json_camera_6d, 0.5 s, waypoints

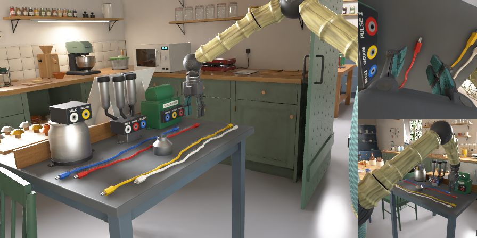R 71 -30 1533, 4 97 24, 81 11 -57, 60. Camera 433, -4 -97 -25
{"arm": {"position": [0.071, -0.030, 1.533], "rotation": [0.584, -0.220, 0.781, 0.811, 0.113, -0.574], "gripper": 0.060}}

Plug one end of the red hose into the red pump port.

{"arm": {"position": [0.071, -0.019, 1.535], "rotation": [0.583, -0.221, 0.782, 0.812, 0.115, -0.572], "gripper": 0.032}}
